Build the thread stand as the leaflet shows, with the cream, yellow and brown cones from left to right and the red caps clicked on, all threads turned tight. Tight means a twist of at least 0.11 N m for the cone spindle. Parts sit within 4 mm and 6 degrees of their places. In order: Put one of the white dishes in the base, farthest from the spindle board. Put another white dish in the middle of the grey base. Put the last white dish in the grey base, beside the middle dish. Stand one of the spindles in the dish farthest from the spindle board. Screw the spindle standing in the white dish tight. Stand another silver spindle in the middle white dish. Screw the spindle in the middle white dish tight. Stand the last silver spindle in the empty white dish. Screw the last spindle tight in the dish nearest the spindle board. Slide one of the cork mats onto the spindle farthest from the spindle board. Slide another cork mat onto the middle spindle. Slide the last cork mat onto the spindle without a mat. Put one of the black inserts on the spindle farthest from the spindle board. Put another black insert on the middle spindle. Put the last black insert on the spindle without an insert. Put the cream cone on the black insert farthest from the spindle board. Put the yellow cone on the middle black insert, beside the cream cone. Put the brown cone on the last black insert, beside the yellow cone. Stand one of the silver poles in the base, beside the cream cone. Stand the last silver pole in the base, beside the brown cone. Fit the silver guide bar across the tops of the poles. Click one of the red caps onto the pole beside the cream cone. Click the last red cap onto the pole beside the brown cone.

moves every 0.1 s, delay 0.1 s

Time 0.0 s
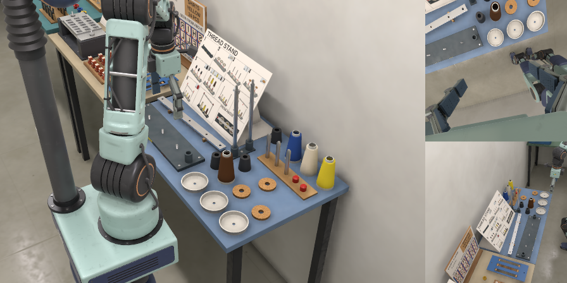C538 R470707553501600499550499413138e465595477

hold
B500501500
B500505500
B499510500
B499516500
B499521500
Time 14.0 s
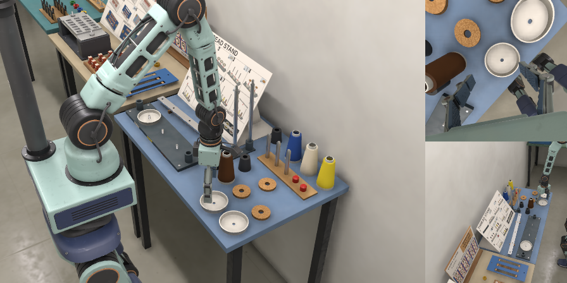C538 R502775540499600500489500401106e485620530

R505502492
R501500497499500499500
hold
hold
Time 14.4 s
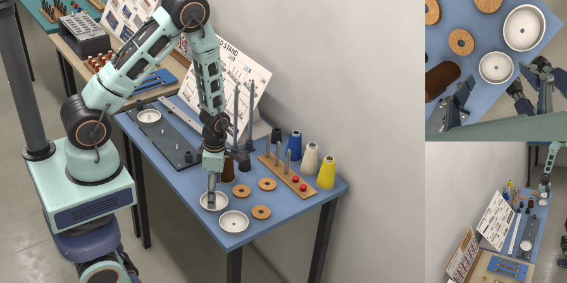C538 R504776537499600500489500401106e488620527

R500506500
R500512500
R500516500
R501516500
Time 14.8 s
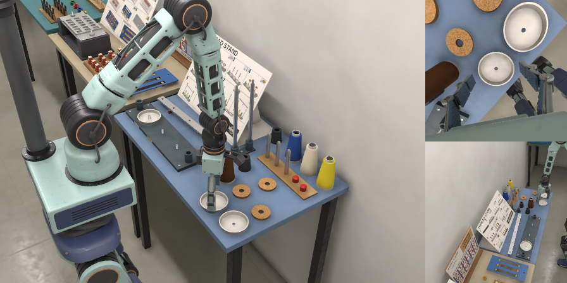C538 R504779537500600499489499401106e489623528

R500512500
R500507501
R500503501
hold
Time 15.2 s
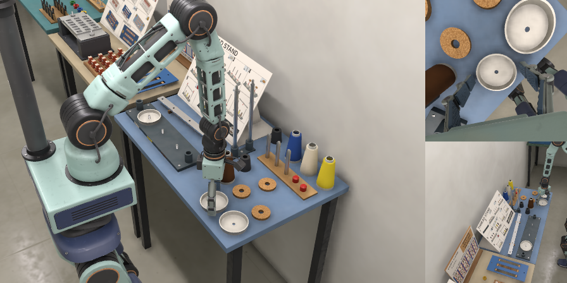C538 R504784537500600499489499401106e492627530

hold
R500500500500500500476
R500500500
hold
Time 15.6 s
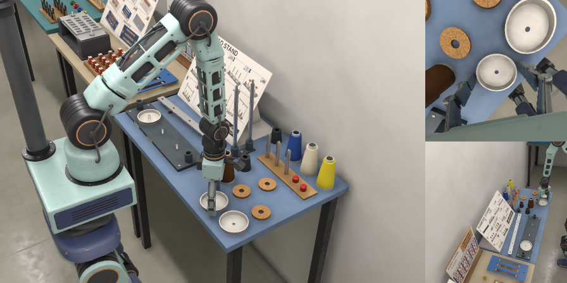C538 R504784537500600499489499401103e492627531

hold
hold
hold
R500500500500500500494
hold
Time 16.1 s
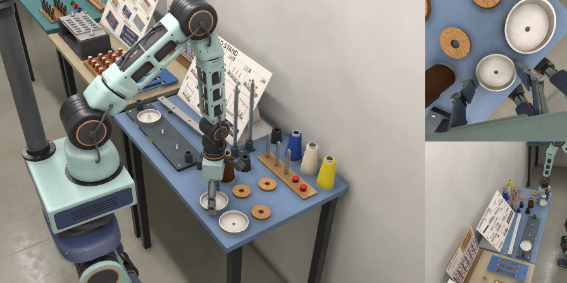C538 R504784537500600499489499401086e492627531

hold
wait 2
R499494501
R497487504
R491480515
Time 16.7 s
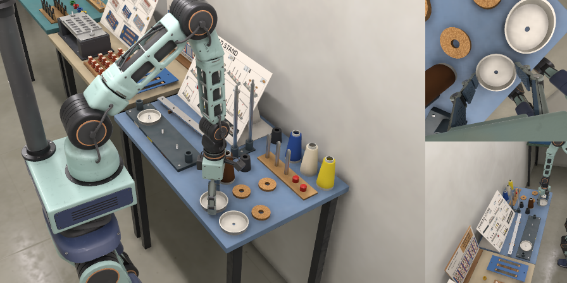C538 R504783537500600499489499401086e491626530

R484478527
R478479536
R475482541
R475485544e472490520
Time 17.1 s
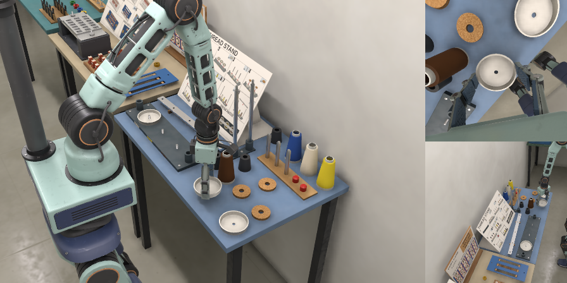C538 R497774547500600499489499401086e481619535

R475487545
R476490545
R476492546
R477495547
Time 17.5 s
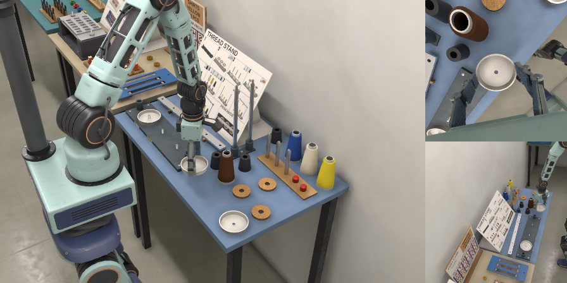C538 R488769563500600499489499401086e468616545

R477498547
R477500547
R478502547
R478504547
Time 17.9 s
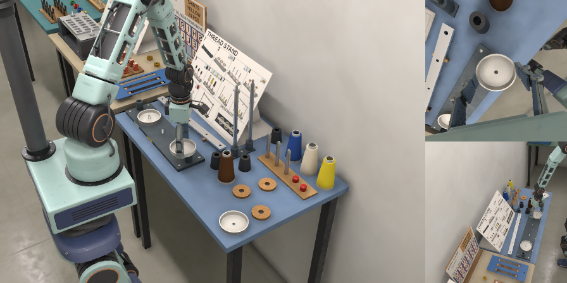C538 R476767586500600499489499401086e457618555

R477506546
R476507546
R476507546
R478507543
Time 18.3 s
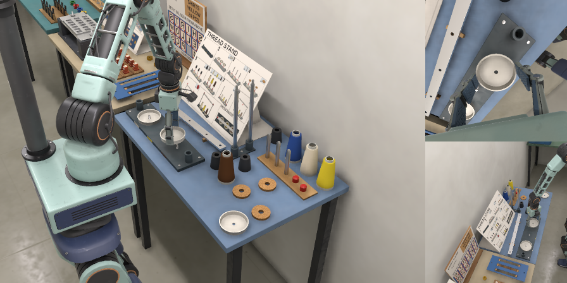C538 R466770606500600498489498401086e449625565

R479507539
R484505528
R490503518
R496501508
